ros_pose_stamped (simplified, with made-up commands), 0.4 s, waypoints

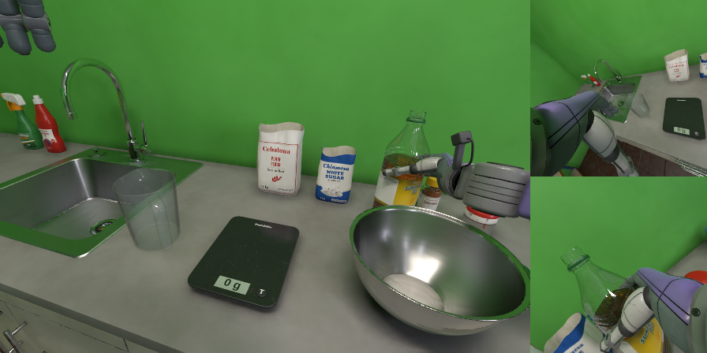R 521 -568 1055, 91 15 -38, 16 -99 0, 74, tips 15 -3 125, 21 86 125, 4 86 125, -13 85 122. L 420 17 1314, 0 0 -100, -100 0 0, 96, tips 15 12 123, 21 -106 124, 4 -106 125, -13 -107 122. Camera 178 -41 1308, 79 -40 -45, -45 -89 0
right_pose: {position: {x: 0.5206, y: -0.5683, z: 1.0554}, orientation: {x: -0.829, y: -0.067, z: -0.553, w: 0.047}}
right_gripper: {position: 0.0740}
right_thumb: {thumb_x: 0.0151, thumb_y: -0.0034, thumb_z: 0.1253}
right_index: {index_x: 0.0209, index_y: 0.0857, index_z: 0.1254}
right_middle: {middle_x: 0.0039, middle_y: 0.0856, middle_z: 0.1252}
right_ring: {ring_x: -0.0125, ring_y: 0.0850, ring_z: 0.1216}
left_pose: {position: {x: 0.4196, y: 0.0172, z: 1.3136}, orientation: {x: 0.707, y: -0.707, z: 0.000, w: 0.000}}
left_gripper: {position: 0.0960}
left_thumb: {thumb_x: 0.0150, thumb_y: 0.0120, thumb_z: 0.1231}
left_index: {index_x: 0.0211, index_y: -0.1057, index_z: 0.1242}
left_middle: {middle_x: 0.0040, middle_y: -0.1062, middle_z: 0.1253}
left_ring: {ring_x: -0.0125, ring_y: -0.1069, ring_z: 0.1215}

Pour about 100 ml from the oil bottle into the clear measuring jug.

right_pose: {position: {x: 0.5228, y: -0.5635, z: 1.0730}, orientation: {x: -0.829, y: -0.069, z: -0.553, w: 0.047}}
right_gripper: {position: 0.0577}
right_thumb: {thumb_x: 0.0142, thumb_y: 0.0191, thumb_z: 0.1274}
right_index: {index_x: 0.0208, index_y: 0.0673, index_z: 0.1235}
right_middle: {middle_x: 0.0041, middle_y: 0.0742, middle_z: 0.1230}
right_ring: {ring_x: -0.0124, ring_y: 0.0797, ring_z: 0.1208}
left_pose: {position: {x: 0.4198, y: 0.0169, z: 1.3136}, orientation: {x: 0.707, y: -0.707, z: 0.000, w: 0.000}}
